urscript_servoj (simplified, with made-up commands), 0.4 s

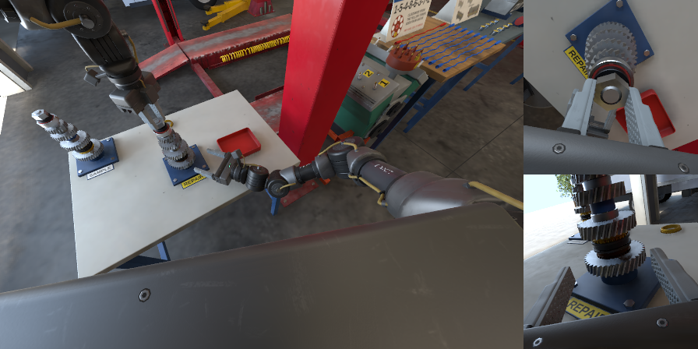R joints 54 13 -113 89 42 -10 -125, 514 132 83, 50 86 2, 86 -50 0, 80. L joints 117 24 -119 91 -72 24 40, 569 228 239, 0 0 -100, 91 -42 0, 31. Torso joints 734. Base. Camera 116 -13 613, 49 -9 -86, -17 -98 0
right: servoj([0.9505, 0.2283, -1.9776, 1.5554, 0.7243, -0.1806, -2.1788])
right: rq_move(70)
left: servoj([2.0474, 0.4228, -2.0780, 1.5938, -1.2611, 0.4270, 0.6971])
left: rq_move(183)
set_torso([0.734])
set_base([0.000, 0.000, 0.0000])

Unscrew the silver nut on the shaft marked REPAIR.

right: servoj([0.9507, 0.2279, -1.9777, 1.5567, 0.7242, -0.1823, -2.1799])
left: servoj([2.0541, 0.4252, -2.0847, 1.5953, -1.2562, 0.4303, 1.5921])
left: rq_move(255)
set_base([0.000, 0.000, 0.0006])
